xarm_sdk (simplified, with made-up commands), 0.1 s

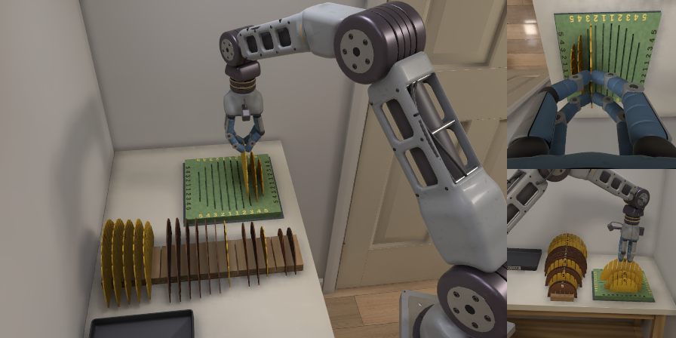R 804 -390 145, -2 6 -100, 94 35 0, 0, tips 18 -6 146, 18 6 146, -18 6 146, -18 -7 146. Base. Camera 566 536 854, 17 -75 -64, -97 -23 0
arm.set_servo_cartesian([803.7, -390.4, 145.2, -180.0, -3.7, 110.2])
arm.set_gripper_position(0)
arm.move_thumb(18.5, -6.4, 146.1)
arm.move_index(18.4, 6.4, 145.7)
arm.move_middle(-18.4, 5.9, 146.2)
arm.move_ring(-18.4, -6.8, 146.2)
base.move(0.0, 0.0, 0.0)

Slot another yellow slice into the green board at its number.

arm.set_servo_cartesian([800.0, -396.1, 139.0, -179.8, -3.6, 110.2])
arm.move_thumb(18.5, 3.6, 141.2)
arm.move_index(18.4, -7.7, 138.7)
arm.move_middle(-18.4, -9.5, 138.2)
arm.move_ring(-18.4, 7.9, 139.1)
base.move(0.1, 0.0, 0.0)
